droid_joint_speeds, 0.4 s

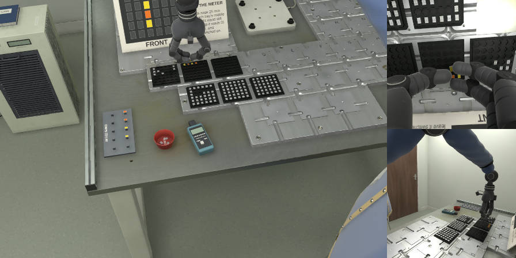R joints 122 28 -126 86 -73 30 105, 873 -240 79, -1 1 -100, 79 61 0, 0, tips 0 -11 159, 15 10 161, -15 8 160. Torso joints 509. Base. Camera 195 644 1046, 39 -50 -77, -82 -58 -3

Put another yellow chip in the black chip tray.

[-0.03, 0.15, -0.06, 0.01, 0.02, -0.07, 0.13, 1.00, 0.000, 0.000, 0.000, 0.000, 0.000, 0.000, 0.000, 0.000, 0.000, -0.002, 0.000, 0.000, 0.000]
